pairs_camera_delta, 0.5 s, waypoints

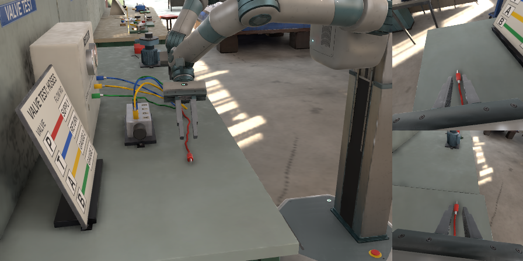R -93 -242 1822, -6 39 92, 99 -6 9, 28. L -22 10 1195, 9 92 -39, -99 6 -10, 28. Base. Camera 526, -2 -93 -38

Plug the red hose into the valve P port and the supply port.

R: position x=-5 y=+36 z=+45 rotation rx=-0.1 ry=-0.4 rz=-0.2 | L: position x=+3 y=+57 z=-10 rotation rx=-0.1 ry=+0.3 rz=-0.1 | base forward=+0 left=+0 turn_left=+0.0
